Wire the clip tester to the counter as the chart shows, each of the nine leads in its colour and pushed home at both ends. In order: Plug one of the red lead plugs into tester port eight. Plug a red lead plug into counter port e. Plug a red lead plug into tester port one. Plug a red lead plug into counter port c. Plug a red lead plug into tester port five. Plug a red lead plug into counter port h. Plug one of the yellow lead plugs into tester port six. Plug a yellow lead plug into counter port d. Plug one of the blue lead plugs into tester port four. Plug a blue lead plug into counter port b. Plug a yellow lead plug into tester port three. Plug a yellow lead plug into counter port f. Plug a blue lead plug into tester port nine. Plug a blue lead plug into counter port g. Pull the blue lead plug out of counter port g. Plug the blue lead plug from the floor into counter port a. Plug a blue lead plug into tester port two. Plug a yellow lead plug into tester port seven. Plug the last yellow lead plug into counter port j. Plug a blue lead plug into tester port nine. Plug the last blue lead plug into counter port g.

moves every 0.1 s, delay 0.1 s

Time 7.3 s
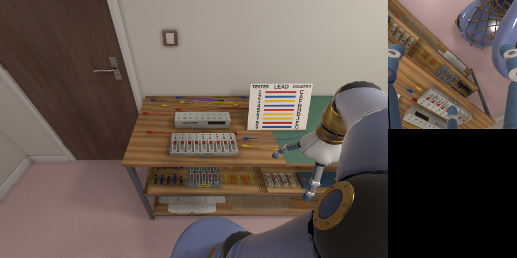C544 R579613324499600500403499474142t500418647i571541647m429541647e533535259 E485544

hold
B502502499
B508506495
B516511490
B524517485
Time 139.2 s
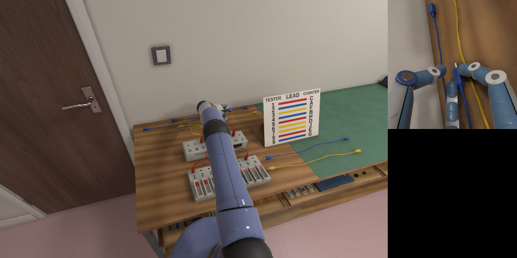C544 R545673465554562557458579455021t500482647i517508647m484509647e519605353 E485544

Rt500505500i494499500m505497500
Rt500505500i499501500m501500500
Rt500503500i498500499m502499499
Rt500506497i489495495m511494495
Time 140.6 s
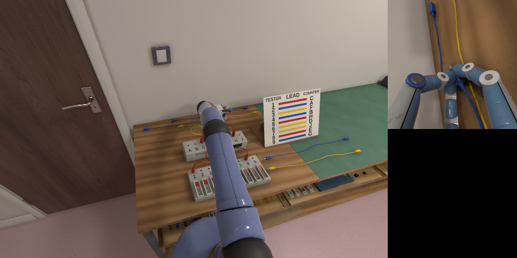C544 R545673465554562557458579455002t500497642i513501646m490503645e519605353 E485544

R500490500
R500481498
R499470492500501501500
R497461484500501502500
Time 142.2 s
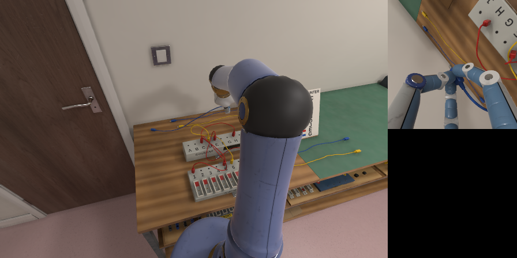C544 R536617409523582552415543470002t500497642i513501646m490503645e528540302 E485544

R493494450495510523500
R493500452495510523500
R494507455494510523500
R494514457493511524500
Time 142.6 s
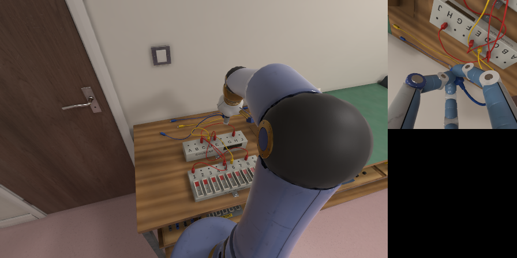C544 R532615388501589546402511483002t500497642i513501646m490503645e529535283 E485544

R495522463492511524500
R496528469491510523500
R497535477491510522500
R498540483490510522500
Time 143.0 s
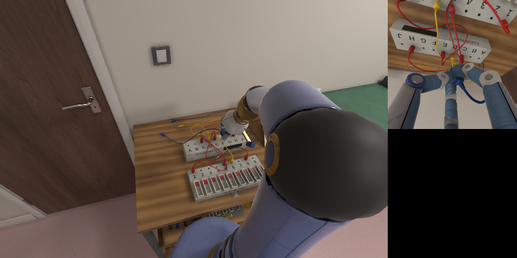C544 R529625373477590538403476499002t500497642i513501646m490503645e528534276 E485544

R499543487489510521500
R500545489490509520500
R500544491491507517500
R500541493493505512500
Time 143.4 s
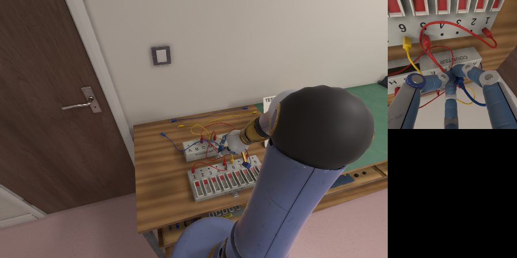C544 R528645367455584530416449518002t500497642i513501646m490503645e535536289 E485544

R499534495496503506500i470490479
R499525497
R500514498
hold
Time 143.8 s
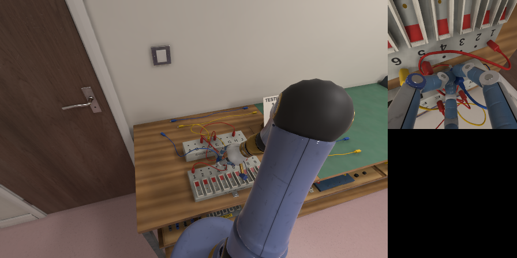C544 R528658365449582528421443524002t500497642i513501646m490503645e541541302 E485544

hold
hold
hold
hold
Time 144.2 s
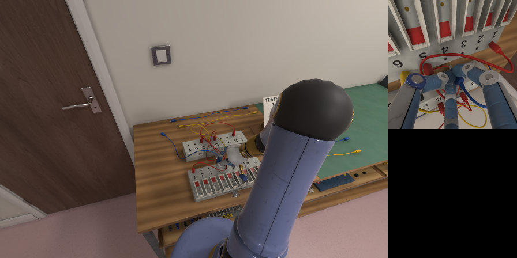C544 R528659365449582528421443524002t500497642i513501646m490503645e542542302 E485544

R500505501
R499510502
R499511501499500501500
R500508500
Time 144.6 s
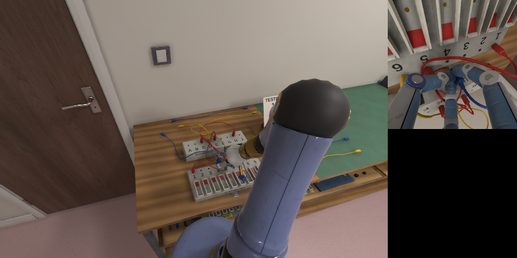C544 R528661366449582528421443524002t500497642i513501646m490503645e543543304 E485544

R500506502500500500500
R499505502
R499505501
R499504500
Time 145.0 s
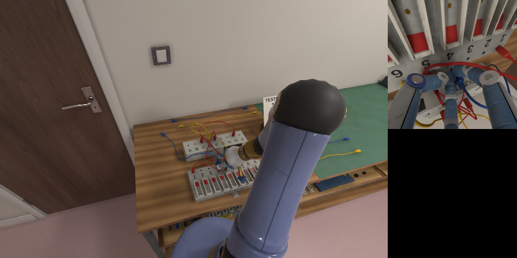C544 R527664366449582527422443524002t500497642i513501646m490503645e544544307 E485544

R500503500
hold
hold
hold
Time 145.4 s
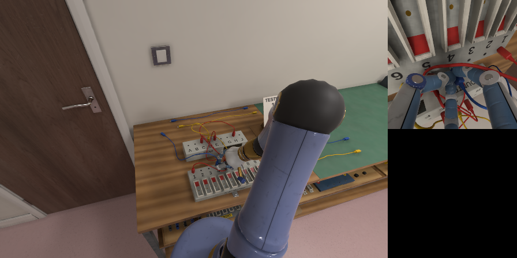C544 R527665366449582527422443524002t500497641i513501646m490503645e545545308 E485544

hold
hold
hold
hold
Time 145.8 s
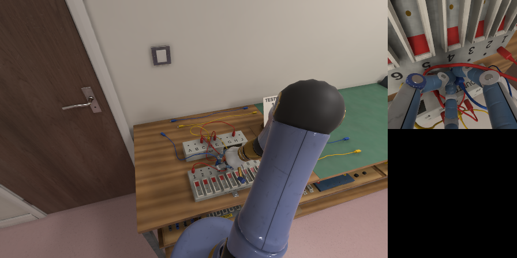C544 R528665366449581527422443524002t500497641i513501646m490503645e545545308 E485544

hold
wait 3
R499504500
R499506500
R499508500
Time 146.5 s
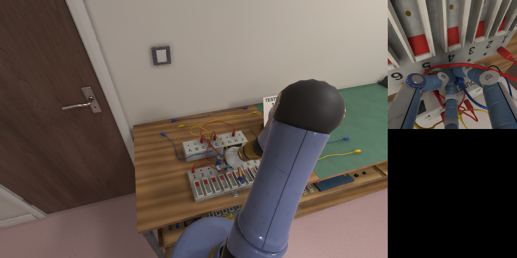C544 R527665366449581528422443524001t500497641i513502646m490503645e545545308 E485544

R499509500t500512492i470488478m528486479
R499507500
hold
hold
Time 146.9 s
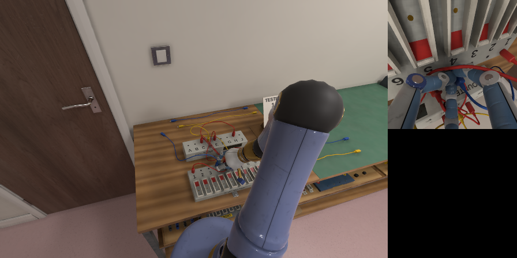C544 R527667367449581528422443524001t500498641i513502646m490503645e546546310 E485544

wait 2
R499503500t500509494i473489481m525488482
R499501500t500499500i485495491m513495492
Rt500486505i500504499m497504500
R499501500t500482505i506507501m492507501
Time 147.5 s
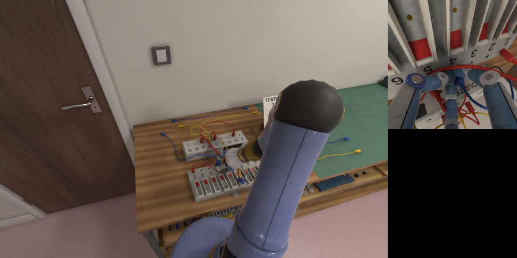C544 R527667366449581528422443524003t500496642i513502646m490503645e546546309 E485544

R499500500t500482505i507508501m491508502
R500499500i506508502m492507502
R501498500t500487504i501504501m497503501
R502497499t500487504i499501500m500500501
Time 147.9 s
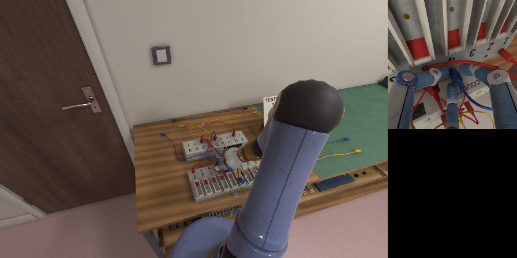C544 R527666366449581527422443524024t500485644i520510647m481511647e545545309 E485544

R505493498t500488504m501499500
R506490497t500489504
R504493498
Rt500502500
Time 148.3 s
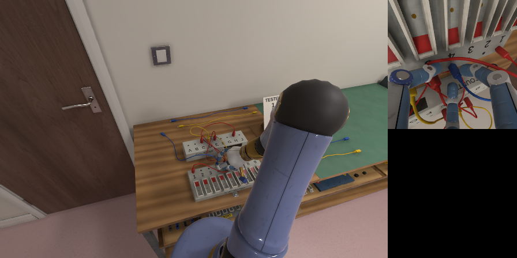C544 R529663365449582527421443524031t500472648i519511647m482511647e544544306 E485544

Rt500506499
Rt500507498
hold
hold
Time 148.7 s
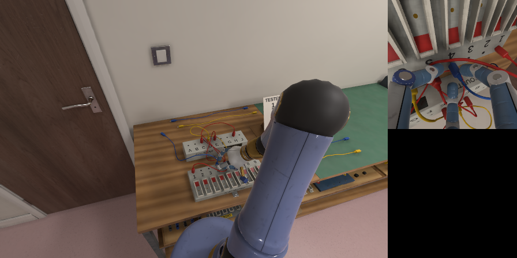C544 R529663365449582527421443524027t500478647i518511647m482511647e544544306 E485544

R506484497
R512468494500501500500
R512456494497506502500
R507451498493511505500
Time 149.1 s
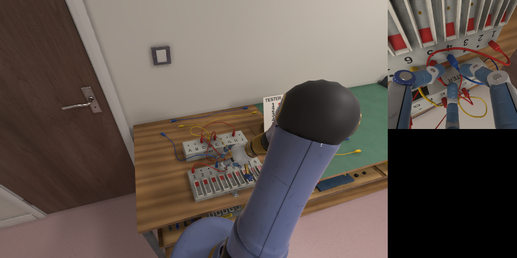C544 R532653364449582528422443526027t500479647i518511647m482511647e542541300 E485544

R501451502491516507500
R497454504489520509500
R493458507488521510500
R490463509488521510500
